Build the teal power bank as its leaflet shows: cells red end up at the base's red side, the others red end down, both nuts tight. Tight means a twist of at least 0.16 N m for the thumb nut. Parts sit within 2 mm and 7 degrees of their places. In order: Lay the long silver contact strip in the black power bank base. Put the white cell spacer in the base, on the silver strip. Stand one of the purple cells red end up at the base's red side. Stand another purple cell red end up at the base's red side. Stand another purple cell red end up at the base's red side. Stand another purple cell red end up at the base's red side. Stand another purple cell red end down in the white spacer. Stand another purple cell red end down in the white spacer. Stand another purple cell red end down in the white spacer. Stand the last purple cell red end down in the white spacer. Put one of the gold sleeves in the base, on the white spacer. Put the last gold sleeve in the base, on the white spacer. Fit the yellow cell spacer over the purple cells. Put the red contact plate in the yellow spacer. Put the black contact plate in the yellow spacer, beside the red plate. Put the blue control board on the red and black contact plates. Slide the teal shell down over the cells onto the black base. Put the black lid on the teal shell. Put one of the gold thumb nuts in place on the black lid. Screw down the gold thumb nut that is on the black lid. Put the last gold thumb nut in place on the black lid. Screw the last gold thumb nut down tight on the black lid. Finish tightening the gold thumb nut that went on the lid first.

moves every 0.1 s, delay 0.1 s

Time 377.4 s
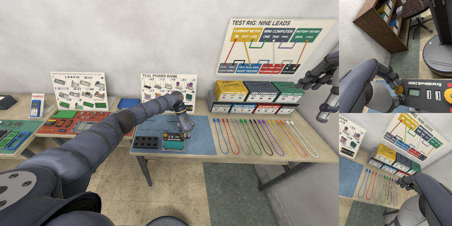C545 R578546305500600500534500594096t515488623i521606624m504606625r487607622l472604602e629532239 L518655356500600501443499582018t516470624i523436625m507438625r490458556l478458551e454592325

L499499499500449500500i500497500
L499500499500449499500t500502500i500499500m500497500r500500501l500500501
L500500499500449499500r500501504l500502504
L501500499500450499500t499501500r500501507l501503504e470520478
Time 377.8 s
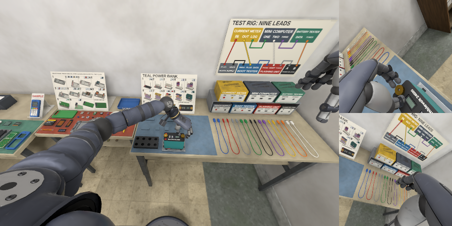C545 R578546305500600500534500594096t515488623i521606624m504606625r487607622l472604602e630532238 L518655356499600500403499523024t516472624i524433625m507434625r490458556l478458551e434598321

L501500499500451499500t499501500r500501506l500501504e485534469
L500500500501450499500r500501504l500500502e495535469
L500500500501449500500t500501500r500500502l500500502
L501500500501449500500t500501500r500500502
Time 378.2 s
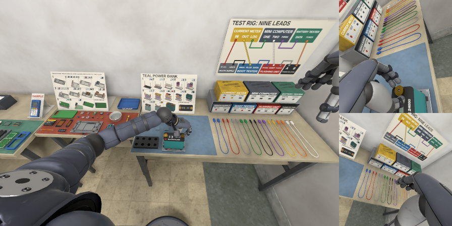C545 R578546305500600500534500594096t515488623i521606624m504606625r487607622l472604602e630532239 L518655356500600499417500445025t515473624i524433625m507433625r490460563l478460556e426611308

L501500501501449500500r500500502l500500502
L500500501501449500500r500500502l500500502
L500501500501449501500
L500502500500449501500t500495500i500504500m500505500l501501502
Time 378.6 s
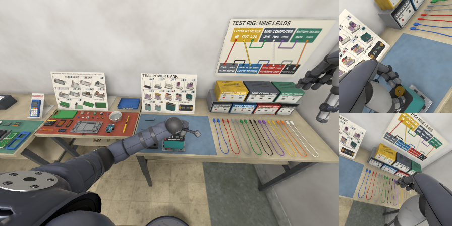C545 R578546305500600500534500594096t515488623i521606624m504606625r487607622l472604602e630532239 L518655356501600500467500406026t515474624i524433625m507433625r490460566l478460558e434619302

L500501500500449501500
L500500499500456501500i500504500m500505500
L500500499501475501500t501499500i500499500m499500500
Lt501495499i500501500m500502499r500500499l500499499
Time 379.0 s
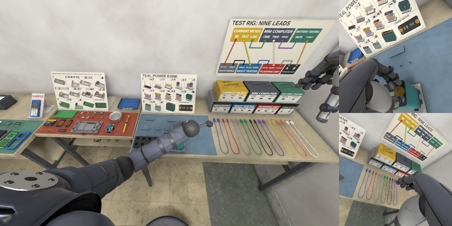C545 R578546305500600500534500594096t515488623i521606624m504606625r487607622l472604602e629532239 L518655356501600500532500405018t515470624i524437625m507437625r490460566l479461559e454624296

Lt501491497i500503499m500504498r500500497l500500498
Lt501493498i500502499m500503499l501500497
Lt500493498i500503499m500504499r500500497l501500497
L500500501500501501500t500492498i499503499m500505498r500500497
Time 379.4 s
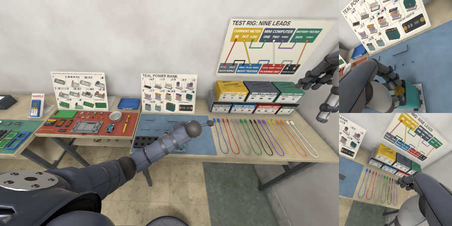C545 R578546305500600500534500594096t515488623i521606624m504606625r487607622l472604602e630532239 L518655356500600500534500406016t516469624i524438625m506438625r490460563l479461557e456624295

L500500501500519500500r500500497l500500498e480498506
L500500501500541500500t500491498r500500497l500500498
L499501500500553500500t500489497r500500497l500499498
L499501500499556500500t500488496i500503499m499505498l500499498e448483516
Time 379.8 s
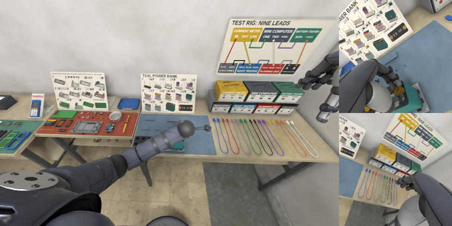C545 R578546305500600500534500594096t515488623i521606624m504606625r487607622l472604602e629532239 L518655356499600500496500400015t516469624i523439624m507439624r490460560l479461554e447624297

L500501500499557500500t500487496i500504499r500499498l500499498
L500501500499557499500m500506498l500499498
L500500501500554499500m500506498r499499498
L500500501500550499500r499499499l500499499
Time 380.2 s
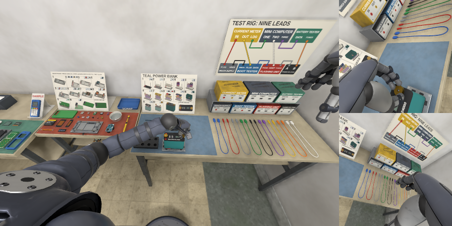C545 R578546305500600500534500594096t515488623i521606624m504606625r487607622l472604602e630532239 L518655356499600500424499435014t516467624i524439624m506439625r491459558l479459552e429615305

L500501500499548499500e496472525
L500501500499548499500t499489497r500498499e505468529
L500501500499548499500
L500500501499550500500
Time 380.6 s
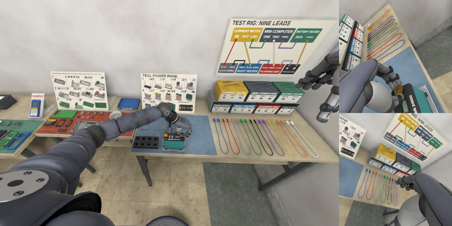C545 R578546305500600500534500594096t515488623i521606624m504606625r487607622l472604602e630532239 L518655356499600501400499500014t516467624i524439624m506439625r490458556l478459551e427602316

L500501500500552500500
L500501500500555500500
L500501500499555500500
L500500500499547500500
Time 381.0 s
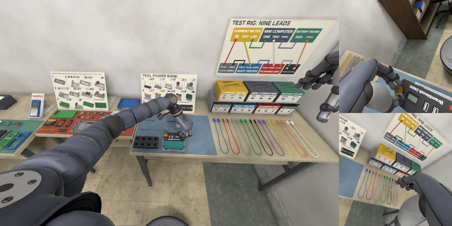C545 R578546305500600500534500594096t515488623i521606624m504606625r487607622l472604602e630532239 L518655356500600501429499570014t515467624i524439624m506439625r490457556l478459551e443596323

L500500499500535501500t499491497
L500500499500513501500t500497499i500502499m500502499e517491502
L500500499500490501500t500501500i500499500m500499500
L499500500500470500500t500502500i500497500m500497500
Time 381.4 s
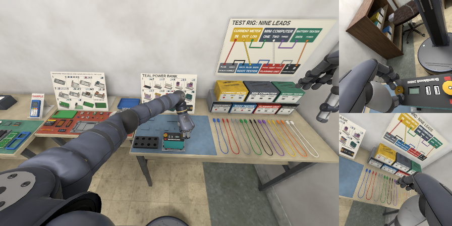C545 R578546305500600500534500594096t515488623i521606624m504606625r487607622l472604602e629532239 L518655356500600500458500591014t515468624i524439624m506439625r490457556l478459551e459591326

L499500500500457500500t500503500i500496500m500496500
L499499500500451500500i500497500
L500499500500449500500e448511488
L500499499500449499500t500502500m500498500r500502502l500501502
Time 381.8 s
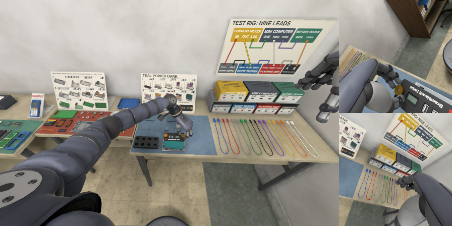C545 R578546305500600500534500594096t515488623i521606624m504606625r487607622l472604602e630532238 L518655356499600500413499549021t515471624i524435624m506435625r490457556l478459551e442597323

L501500498500449499500i500499501r500501504l500501503e463515481
L501500498500450499500m500498501r500503505l501503504e479530471
L501499500501451499500t500501501i500499501r500501506l501501505e491536468
L500500501501451500500
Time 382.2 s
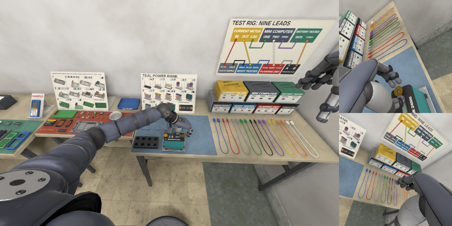C545 R578546305500600500534500594096t515488623i521606624m504606625r487607622l472604602e630532239 L518655355500600499403500478024t515473624i524434625m506433625r490460561l479461555e427604315

L500500501501450500500t500501500r500499503l500500503e509528476
L500500501501449500500r500500502
L500500501501449501500r500500502l500500502
L501500501501449501500
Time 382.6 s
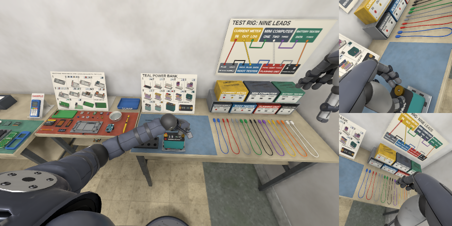C545 R578546305500600500534500594096t515488623i521606624m504606625r487607622l472604602e630532239 L518655356501600499442500418026t515474624i524433626m506432626r490460565l478461558e429616304

L501501500501449501500t500498501i499504500m500503500
L500502500500449501500t500496501i499506500m500506500
L500500500500450501500t500496500e551505491
L500500499500465501500t500498499i500502499m500501499
